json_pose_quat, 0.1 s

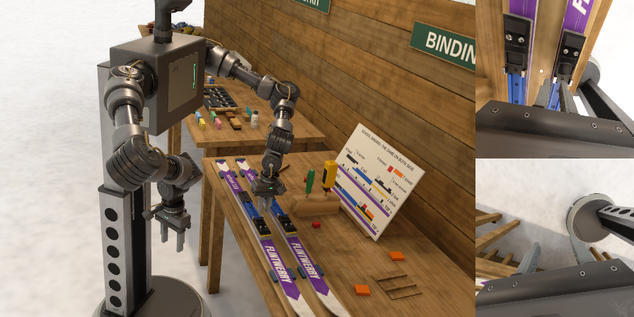R 282 -341 953, 0 0 -100, -95 31 0, 58. L 463 31 922, -5 -2 -100, -79 -61 5, 19. Base. Camera 840 -1385 1836, -30 85 -44, 93 37 8
{"right": {"position": [0.282, -0.341, 0.953], "rotation": [0.001, 0.588, -0.809, 0.000], "gripper": 0.058}, "left": {"position": [0.463, 0.031, 0.922], "rotation": [0.020, 0.896, -0.443, -0.015], "gripper": 0.019}, "base": [0.000, 0.000, 0.000]}

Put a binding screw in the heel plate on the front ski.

{"right": {"position": [0.282, -0.340, 0.953]}, "left": {"position": [0.447, 0.098, 0.921], "rotation": [0.020, 0.893, -0.450, -0.018]}}
